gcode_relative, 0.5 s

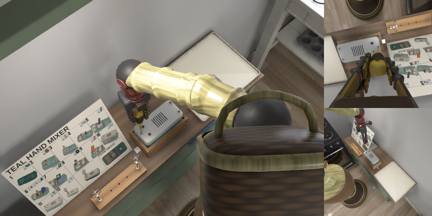R 447 263 312, -1 0 -100, -22 98 0, 31. Base. Camera -38 339 1439, 39 -13 -91, -33 -94 -1

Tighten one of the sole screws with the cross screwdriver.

G91 G1 X-1.4 Y-2.5 Z-8.7 A0.1 B0.2 C-29.9 S21.2
